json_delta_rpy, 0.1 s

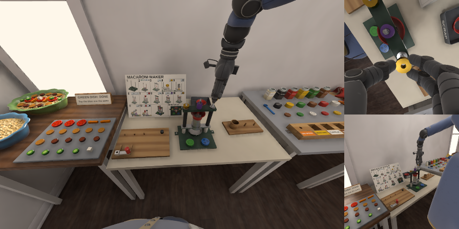R 637 -137 278, 1 1 -100, 94 -33 0, 20, tips 0 -21 176, 15 21 177, -15 21 177. Head 8 42. Camera 138 7 588, 74 11 -67, 14 -99 0

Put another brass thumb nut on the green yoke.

{"arm": {"position": {"x": 0.1, "y": -0.6, "z": -4.0}, "rotation": {"roll": 1.5, "pitch": 0.2, "yaw": 0.0}, "grip": 0.03}}
